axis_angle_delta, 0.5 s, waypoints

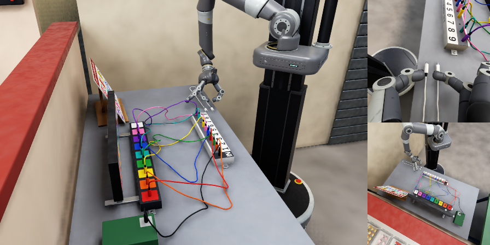R 141 -311 844, 54 43 -73, 72 -69 13, 16, tips 0 -21 158, 30 122 159, 0 19 160, -30 125 157. Base. Camera 1479 369 1535, -74 -47 -48, -53 85 -1

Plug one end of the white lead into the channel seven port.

position: 1.3 1.4 -3.2; rotation: -0.80 0.61 0.00 1.4; gripper: 1.6; thumb: 0.0 0.0 0.0; index: 0.0 0.4 -0.4; middle: 0.0 0.1 0.0; ring: 0.0 0.1 0.0
base: 0.0 0.0 0.0
